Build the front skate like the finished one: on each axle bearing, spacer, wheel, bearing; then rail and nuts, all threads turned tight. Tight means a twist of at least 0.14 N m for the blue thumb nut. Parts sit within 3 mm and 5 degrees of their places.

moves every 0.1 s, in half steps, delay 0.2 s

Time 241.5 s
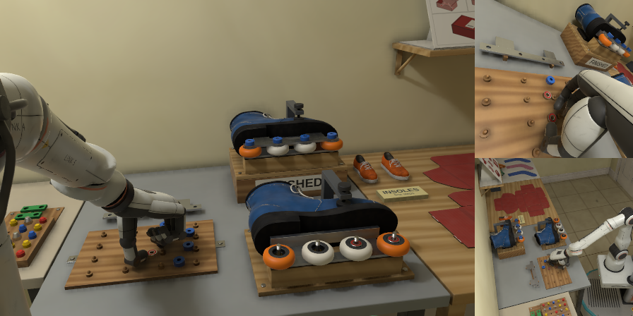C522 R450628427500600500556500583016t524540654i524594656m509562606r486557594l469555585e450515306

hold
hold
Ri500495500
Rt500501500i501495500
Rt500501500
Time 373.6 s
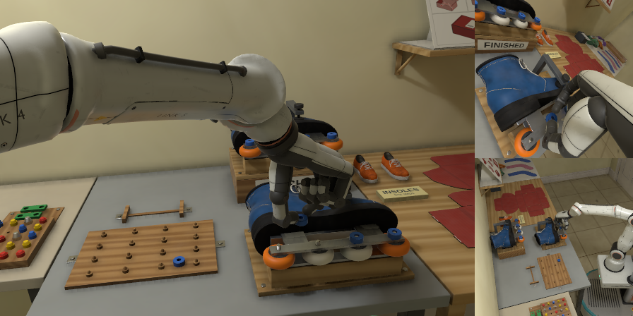C522 R527597402499600500581501559007t524545655i526584657m509564589r486561579l469559572e445516295

hold
hold
R498500500500500498500
hold
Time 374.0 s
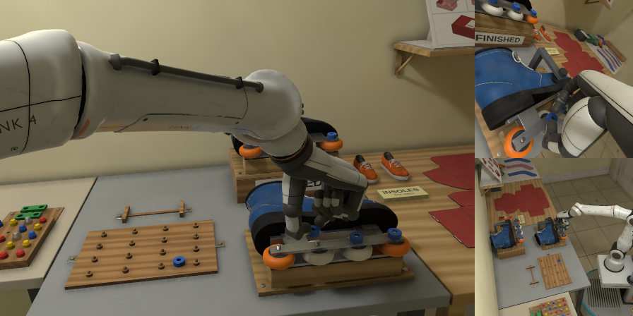C522 R531600400499600500581501558007t524545655i526584657m509564589r486561579l469559572e445516296

hold
hold
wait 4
R504508499
R510514500
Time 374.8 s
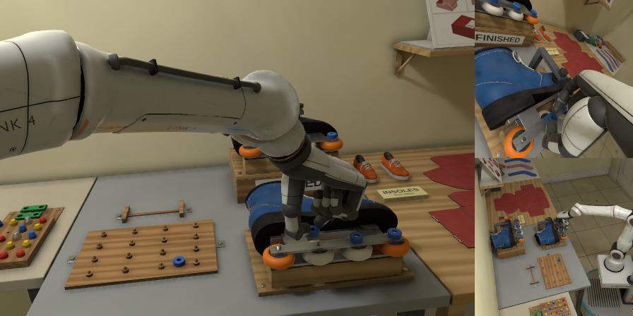C522 R531600400500600500581500558007t524545655i526584657m509564589r486561579l469559572e445516296

R510516500
R508510501
R506508499t502512494i501490495
R504508499
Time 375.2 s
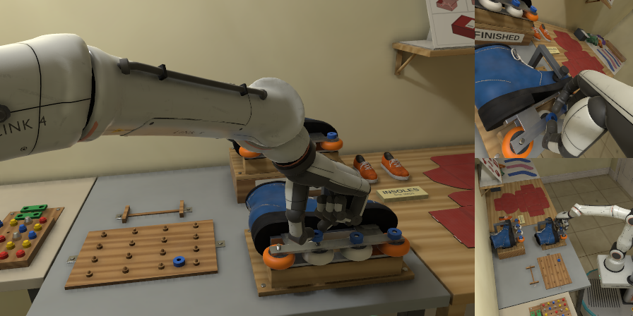C522 R532603400500600500581500558007t524545655i526584657m509564589r486561579l469559572e446515297

R500508500
R500506500
hold
hold
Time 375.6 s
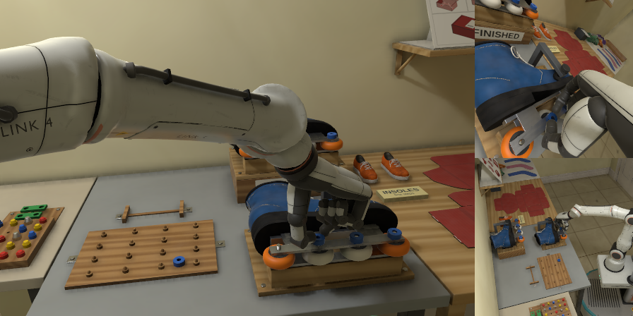C522 R533605400500600500581500558007t525545655i525584657m509564589r486561579l469559572e447515298

R500502498500512500500t502517492i503485492r500500501
R498502498500526500500t503522489i504480489
R498502498500530500500
R498502500500528500500t502517492i503484492r500500499
R498502500500518500500t501506498i501494498
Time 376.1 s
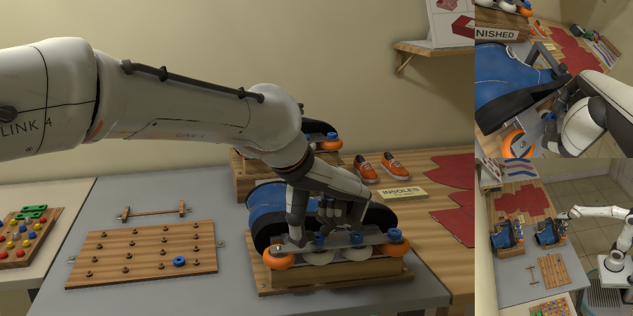C522 R533605400500600500586500551007t525545655i525584657m509564589r486561580l469559572e447515298

Rt500499500i500501500r500500499
Ri500502500
Rt501497500i500503500
Rt500497500i499503500
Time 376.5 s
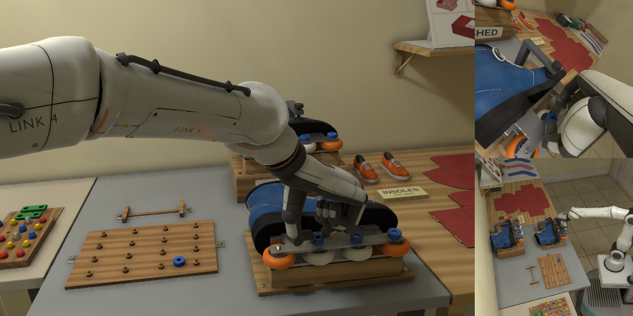C522 R533605400500600501592499539007t525545655i525584657m509564589r486561579l469559572e448515299

Rt500495500i499506500m500499502r500499502l500499502
Rt499499500m500499508r500496505
Rm500499508r500497509l501497507
Ri500500499m500500509r500499506l501499504
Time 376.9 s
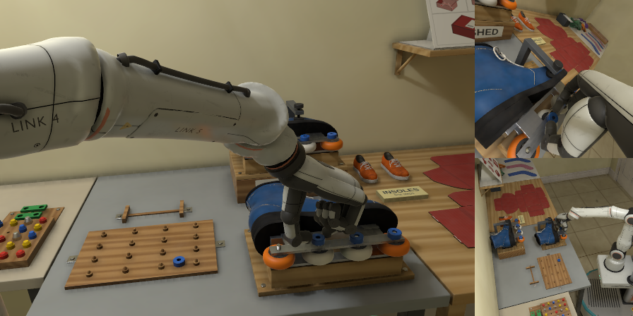C522 R533605400500600501592500539013t525542655i525588657m509563590r486560580l469559573e448515299

R500500498m500500508r500500504l501498508
R499508496m500500507r500500503l501499506
R497514492m500500503
R492510479m500500502r500500503
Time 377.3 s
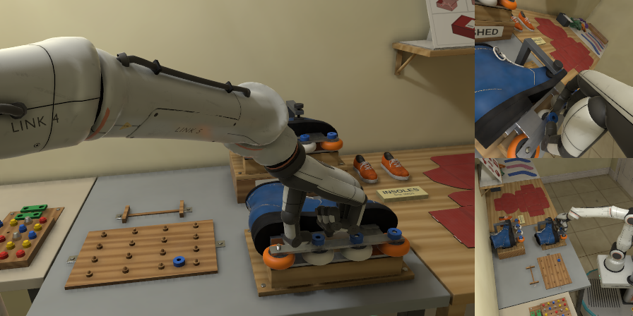C522 R533605400500600500592500539014t525542655i524591656m509562601r486558588l469557579e448515299

R494502469r500500503l500500501
R513500483r500500503
R530500511
R517500540
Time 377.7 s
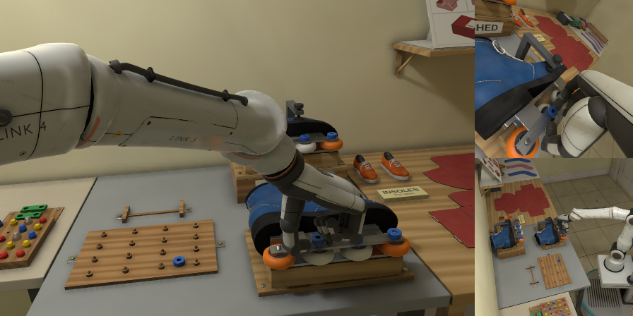C522 R532607396500600501592499539014t525542655i524592657m509562605r486557592l470556584e446515297

R489500549
R465500531500500500500
R459500497t503506498
R479498463
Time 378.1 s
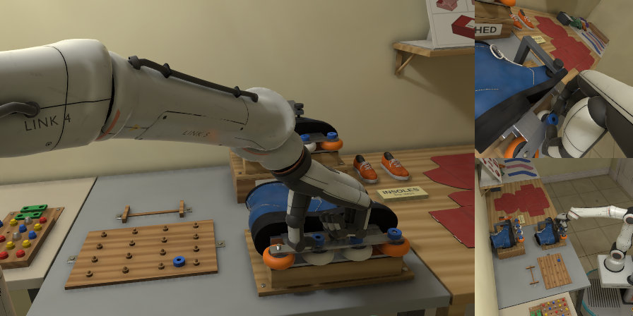C522 R534608402500600500592500539018t522537656i525591656m509562605r486557593l469556584e450515302

R511498449t500501499
R536502465
R540500499i501493498
R517498538i500498500
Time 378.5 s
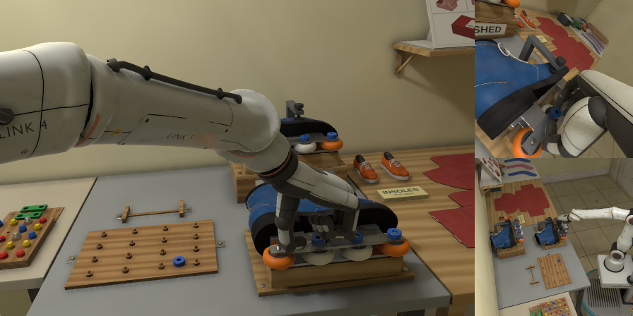C522 R532608396500600500592500539014t525543654i524594657m509562605r486557594l469556584e447515297

R487500551
R465500531t503503500i500501501
R459500497i500501500
R481498463
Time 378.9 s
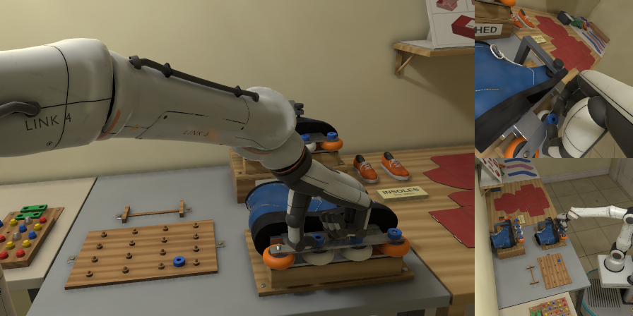C522 R534607402499600500592500539017t522538655i525590657m509562605r486557594l469556584e450515302

R513498449
R536502465i500495498
R539500501i501494498
R517500538i500498499
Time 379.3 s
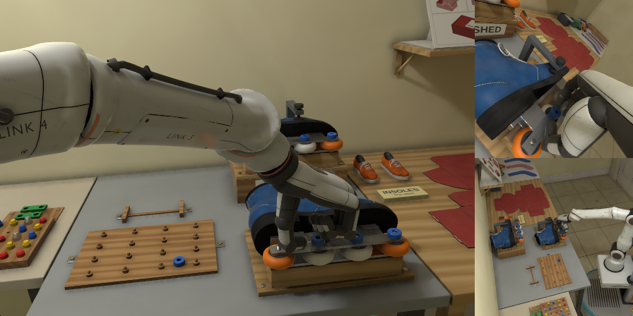C522 R531607397500600500592500539015t525542655i524596658m509562605r486557594l469556584e447515297

R487500549
R465500531i500501501
R461500497t503506499
R481498463t501502499
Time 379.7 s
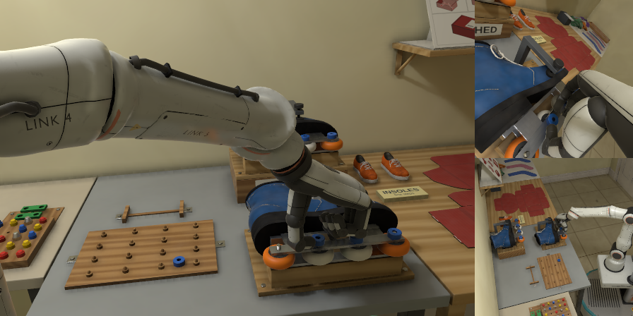C522 R534607402499600500592500539017t522538656i525590656m509562605r486557594l469556584e450515302

R511498449
R536502465t500499500
R540502499t499499500i500493497
R519500535i500498499
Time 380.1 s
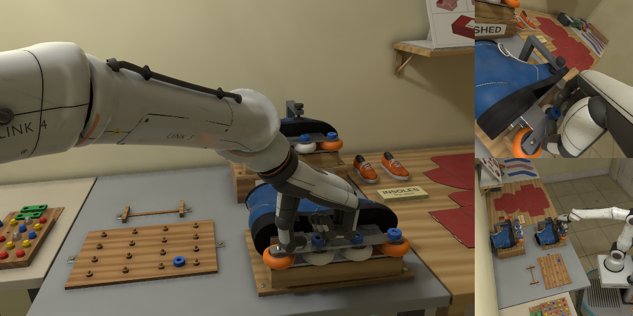C522 R531607397500600500592500539015t525543654i524596658m509562605r486557594l469556584e447515297

R487500551
R463500533t503503500
R459500497t504506499
R481498463
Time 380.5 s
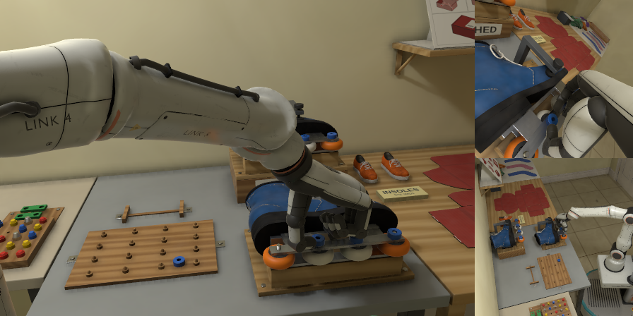C522 R533608403500600500592500539016t523539655i525590656m509562605r486557594l470556584e450515302

R513498449t500501500i500501500
R536502465t499499500
R538500499i500494498
R519500535
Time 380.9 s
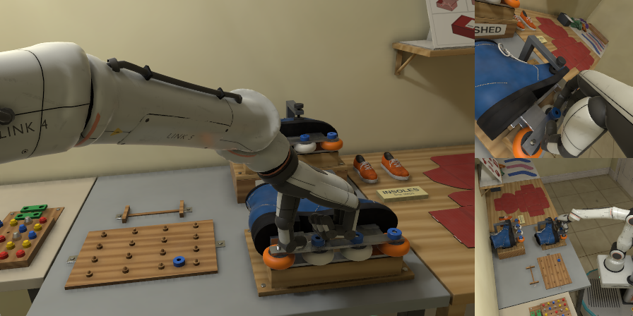C522 R531607397500600500592500539014t525543655i524596658m509562605r486557594l470556584e447515297

R487500549i500499500
R465500531
R459500497t504506499
R481498463t501502499
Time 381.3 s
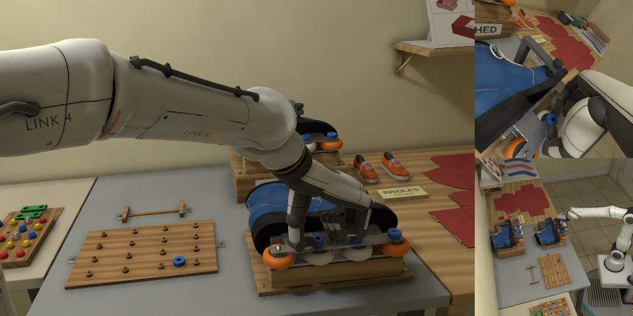C522 R533607403500600500592500539016t523539655i525590656m509562605r486557594l470556584e450515302

R513498449
R536502465t499500500
R538500499i500494498
R519500535
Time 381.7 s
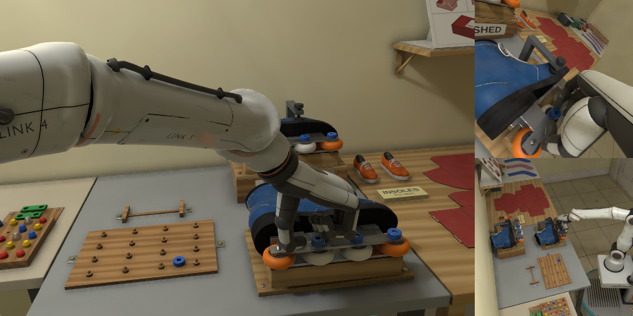C522 R532608396500600500592500539014t525543654i524594657m509562605r486557594l469556584e447515297

R489500549i500499500
R465500533t503503499i500501500
R459500499t504506499
R481498463t502502500
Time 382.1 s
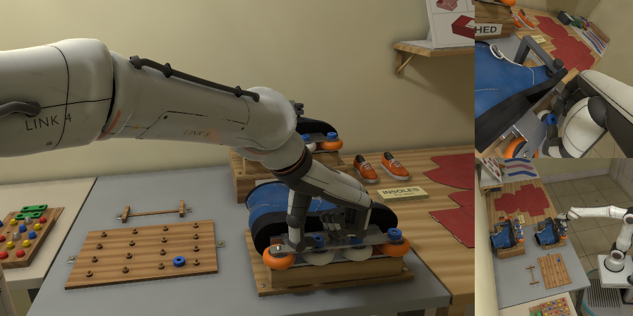C522 R534607401499600500592500539017t521538656i525590656m509562605r486557594l470556584e450515302

R511498447t501500500
R534502463t500499500
R540502499t499499500i500493498
R519500537i500497500
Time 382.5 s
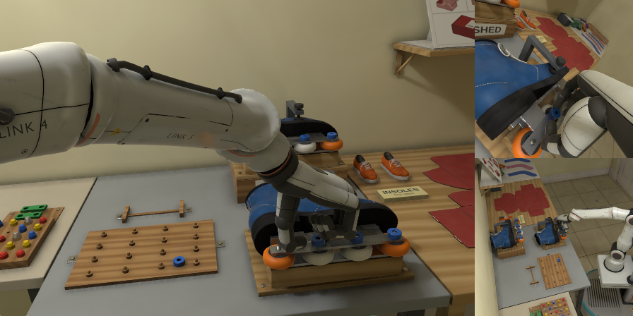C522 R531607397500600500592500539015t525543655i524596658m509562605r486557594l470556584e447515297

R487500551i500499500
R465500531i500501501
R461500497t503506499i500501500
R481498463
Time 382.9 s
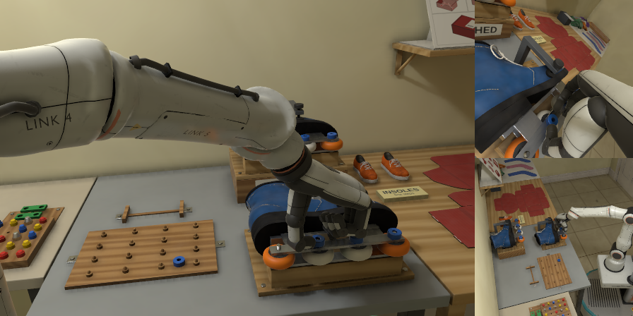C522 R533608403500600500592500539016t523539655i525590656m509562605r486557594l470556584e450515302

R511498449t501501500
R534502465t500499500i500495498
R540502499i500493498
R519500535i500498499
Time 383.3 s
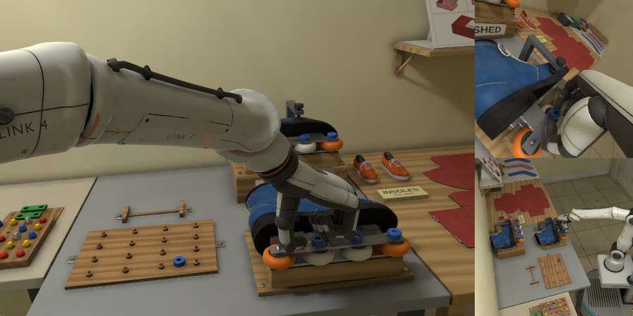C522 R531607397500600500592500539015t525543655i524596658m509562605r486557594l470556584e447515297

R487500549
R465500531t502504499
R458500502t503506499i500501501
R470498489t501502500
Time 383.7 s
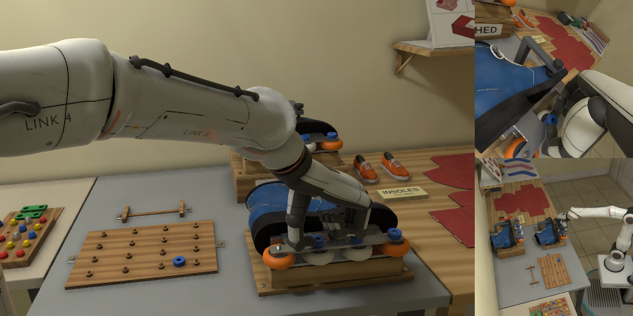C522 R534607402500600500592500539017t522538656i525590656m509562605r486557594l470556584e450515302

hold
hold
Ri500498499
R501502494i500497499
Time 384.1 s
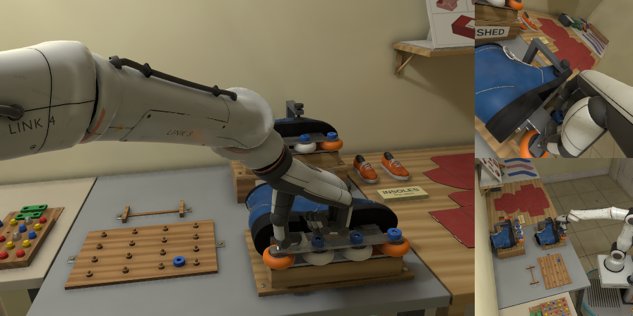C522 R528607402501600501592499539013t525543655i525593657m509562605r486557594l470556584e448515299

R511500470
R523500449
R536502463i500494498
R538502499t499499500i500493498
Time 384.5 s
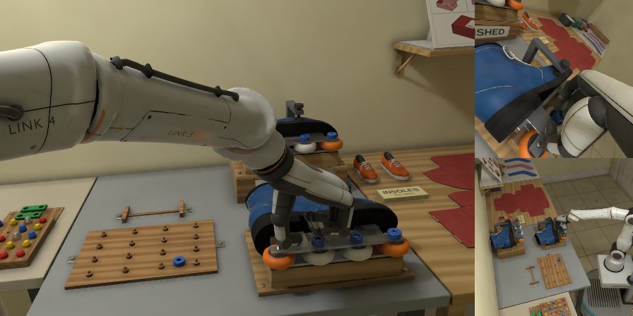C522 R529607401500600501592499539014t525543655i525595658m509562605r486557594l470556584e448515298

R519500535i500498499
R489500549i500501500
R465500531t503503499
R459500497t504506498
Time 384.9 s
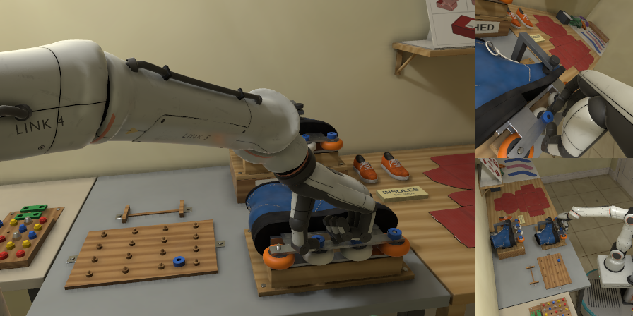C522 R535608399499600500592501539015t522539655i525589656m509562605r486557594l470556584e449515301

R481498463t501502499
R511498449
R534502465
R540502499i500493498
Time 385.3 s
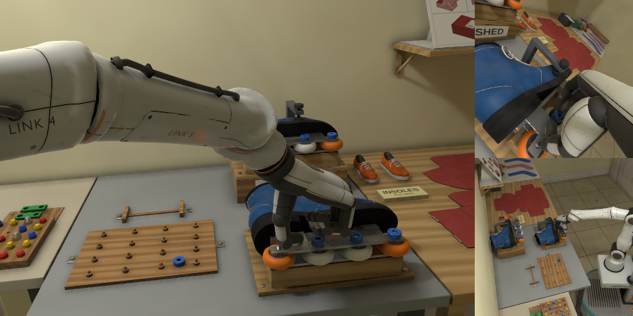C522 R529607400501600501592499539015t525543654i524596658m509562605r486557594l470556584e448515298

R519500535i500498499
R487500549
R465500533t502503500i500501501
R461500497t503505500
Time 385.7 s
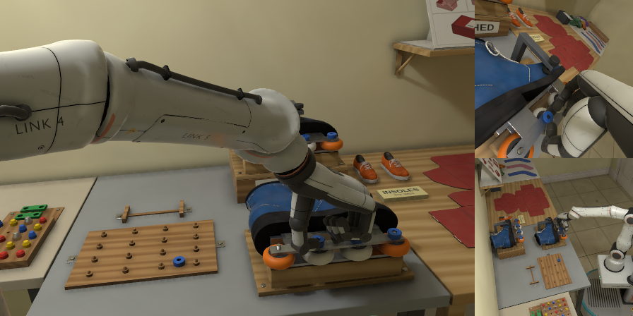C522 R535607399499600500592501539015t522539655i525590656m509562605r486557594l470556584e449515301

R481498465t501501500
R510500453
R531504470i500495498
R536502499i500494497
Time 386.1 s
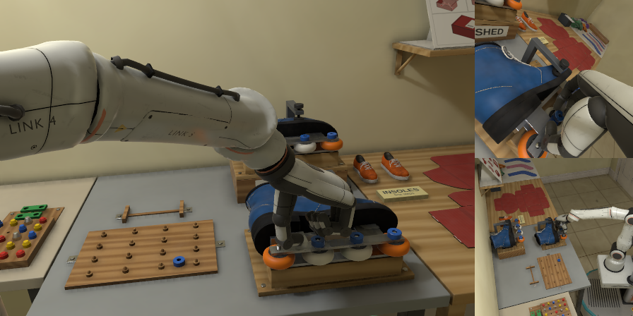C522 R529607400501600501592499539015t525543655i525595658m509562605r486557594l470556584e448515298

R519498529i500497499
R493500538i500499500
R469500522i500501501
R463500497t502505499i500501500
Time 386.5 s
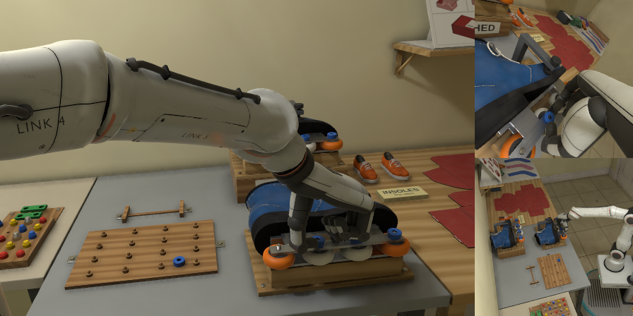C522 R535608399499600500592501539016t523539655i525590656m509562605r486557594l470556584e449515301

R482498471t500502500
R507498460
R530502474i500495498
R535502502t500499500i500494498
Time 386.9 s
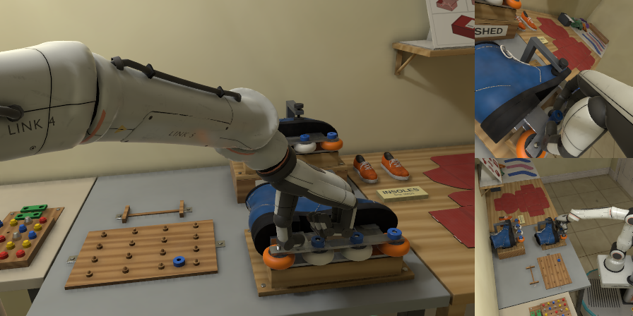C522 R530607400501600501592499539015t525543654i524595658m509562605r486557594l470556584e448515298

R518500529
R493500538i500499500
R471500521t502503499i500501500
R462500495t503505499i500501501
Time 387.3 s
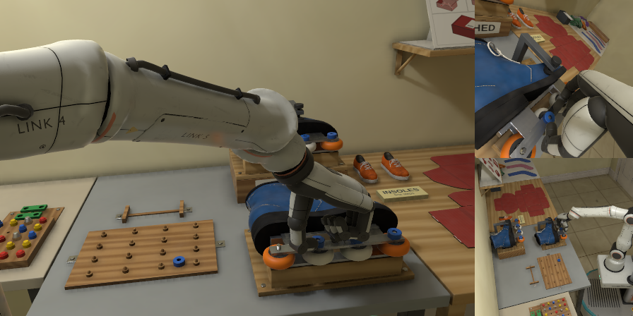C522 R535608399499600500592501539016t523539655i525590656m509562605r486557594l470556584e449515301

R480498469t501502500
R507498460
R530502474t499500500i500495498
R537502501i500494498
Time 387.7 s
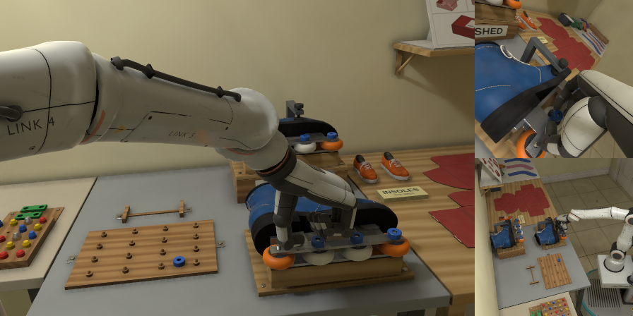C522 R530607400501600501592499539015t525543654i524596658m509562605r486557594l470556584e448515298

R519500529
R491500538i500499500
R469500522
R463502497t503504499i500501500
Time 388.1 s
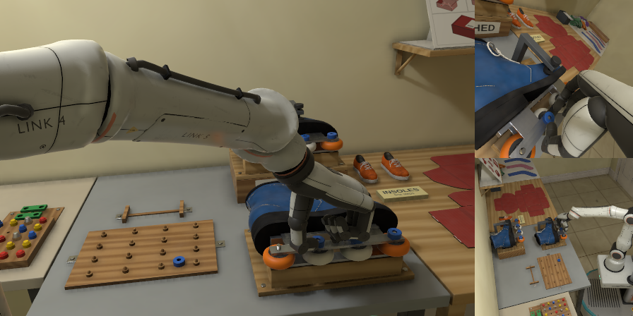C522 R535607399499600500592501539015t522539655i525590656m509562605r486557594l470556584e449515301

R482498469
R509498460
R530502474i500495498
R535502502i500494499
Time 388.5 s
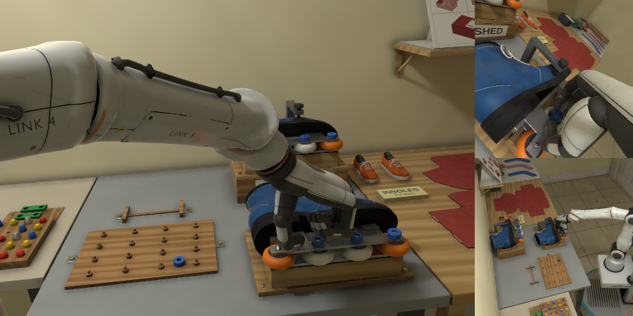C522 R530607400501600501592499539015t524543654i524595658m509562605r486557594l470556584e448515298

R518500529i500497500
R491500538i500499500
R471500521t502503500i500501500
R464500494t502504500
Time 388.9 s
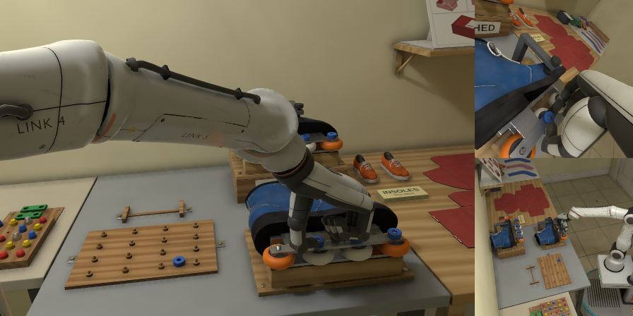C522 R535608399499600500592501539015t523540655i525590656m509562605r486557594l470556584e449515301

R480498469
R507498460
R530502474t500499500i500495498
R537502501t500499500i500494499
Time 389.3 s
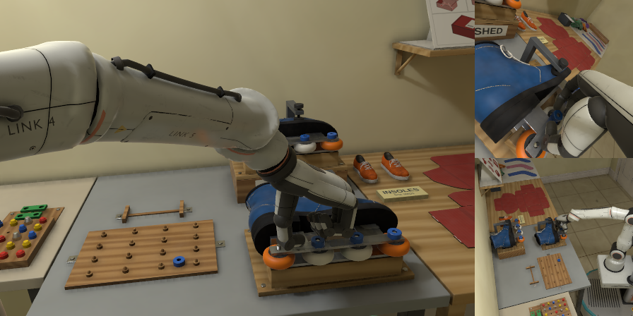C522 R530607400501600501592499539015t525543655i524596658m509562605r486557594l470556584e448515298

R518500529
R491500538i500499500
R469500522t502503499i500501500
R464502494t503505499
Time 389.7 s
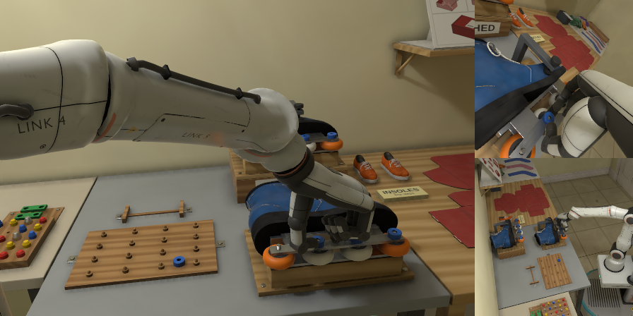C522 R535607399499600500592501539016t523539655i525590657m509562605r486557594l470556584e449515301

R482498469t501502500
R507498460
R528502475t499499500i500495498
R535504502
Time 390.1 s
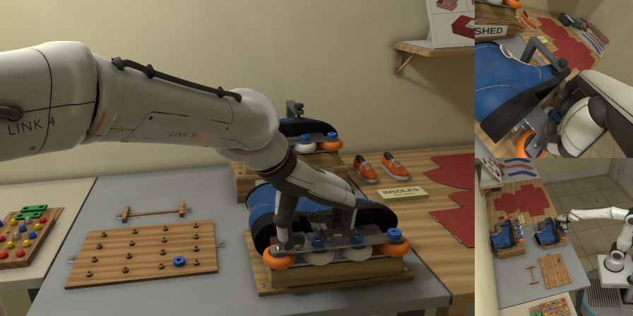C522 R530607400501600501592499539014t525543654i524595658m509562605r486557594l470556584e448515298

R519500529
R493500538
R469498522t502503500i500500501
R463500497t504505500
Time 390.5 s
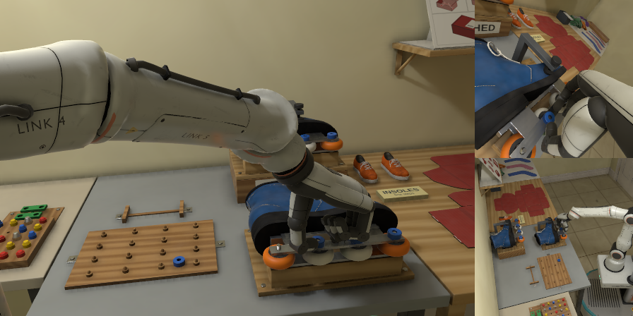C522 R535607400499600500592500539017t521538655i525591656m509562605r486557594l470556584e450515302

R482498469t501502500
R509500460
R530504472i500495498
R535502500i500495498
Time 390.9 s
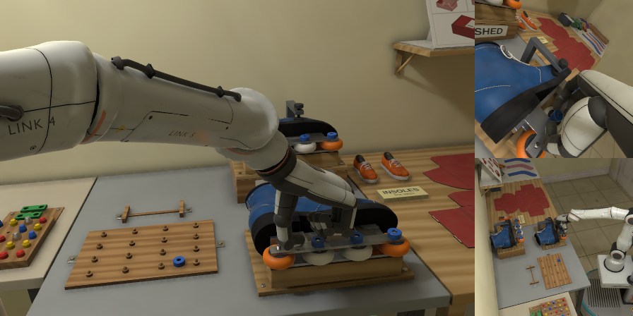C522 R530607399501600501592499539015t525543655i524595658m509562605r486557594l470556584e447515297

R518498529
R491500538i500500499
R470500524i500501500
R462502501t503504499
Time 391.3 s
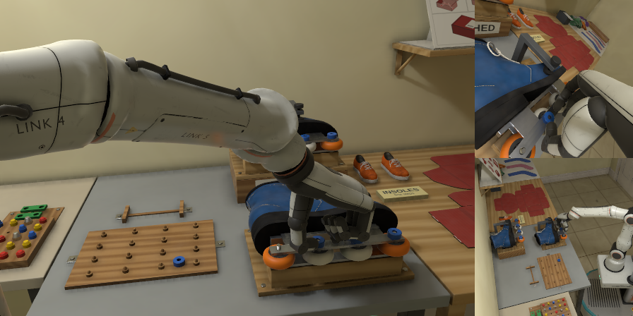C522 R535607400499600500592500539016t522539655i525590656m509562605r486557594l470556584e450515301

R474498489
R491498494
Ri500496499
Ri500495499
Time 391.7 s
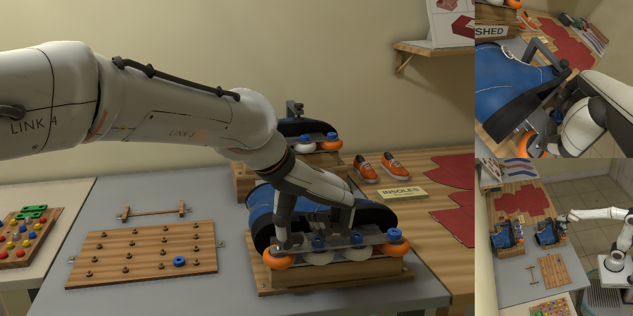C522 R529607401500600501592499539014t524543655i524595657m509562605r486557594l470556584e448515299

R499500494i500494498
R502500487
R505502483500498500500i501493498
R515502483500486500500
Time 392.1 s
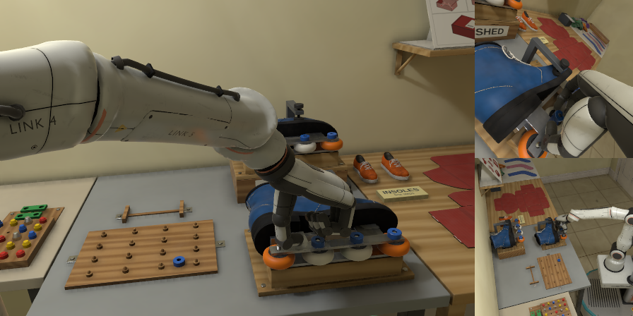C522 R529607401500600501592500539014t525543654i524594658m509562605r486557594l470556584e448515299

R524502486498476500500t500501500i500496498
R520502488500482500500t500503500i499500499
hold
Rt500503500
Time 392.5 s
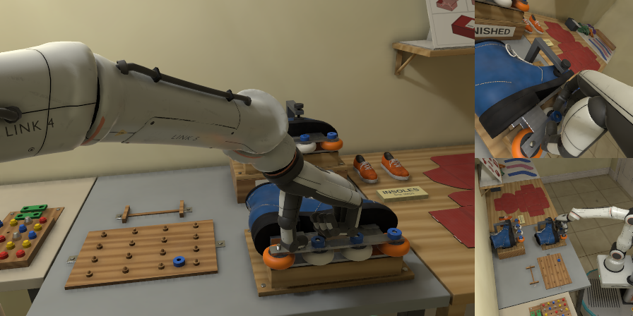C522 R531608400500600499587500549012t525543654i525590656m509562605r486557594l470556584e448515299

Rt500503500i500501500
hold
Rt500500499i500498499
Rt500506497i501491497m500500497r500500497l501500497
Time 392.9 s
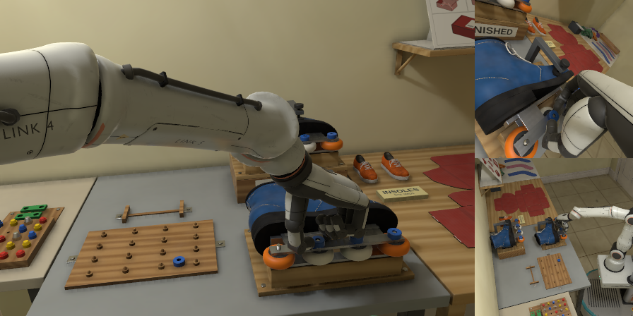C522 R532608399500600501586500551010t525546655i525592656m509562605r486557594l470556584e447515298

Rt501513494i502485494m500499495r500500496l501501496
Rt502518491i503483492r500500496
Rm500500495r500500496l501501496
Rt502519492i503484493m500500495r499500496
R500498500r499500496l500501497
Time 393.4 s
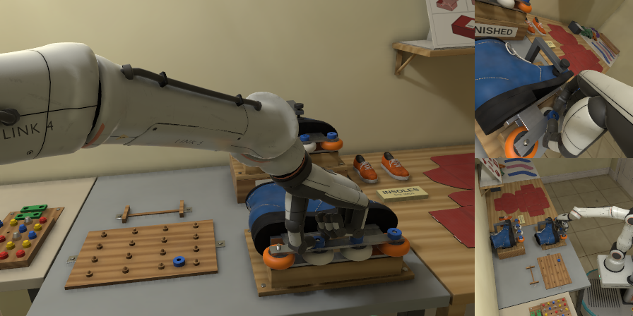C522 R533608399500600501586500551005t524547654i525587655m509561601r486557590l470556581e447515298

Ri503483492m500500496r500501496l500501497
Rm500500496r500501496l500501497
R500500500500502500500
R500500500500514500500m500501496r500501497l500501497
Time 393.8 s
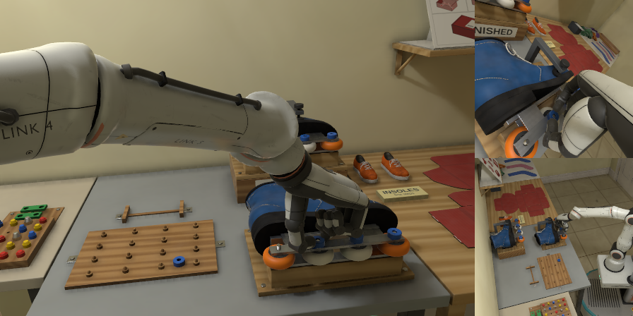C522 R532608399500600501586500551005t524548654i525587655m509561595r486557585l470558577e447515298

R498500500498526500500
R498502498498532500500r499502498l500501498
R500502498500534500500t505519491m500502498r499502498
R499502496500534500500
